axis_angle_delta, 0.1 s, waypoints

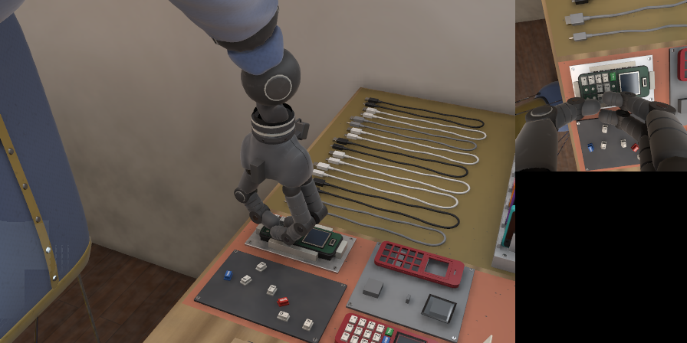R 477 226 30, 4 10 -99, 97 -26 1, 0, tips 0 -12 160, 15 11 160, -15 7 159. Camera 709 -463 573, -31 80 -52, 93 37 1

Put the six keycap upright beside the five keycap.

position: 0.0 0.0 -0.7; rotation: 0.00 1.00 0.00 5.4; gripper: 0.0; thumb: 0.0 0.2 -0.1; index: 0.0 -0.3 -0.1; middle: 0.0 0.0 0.0
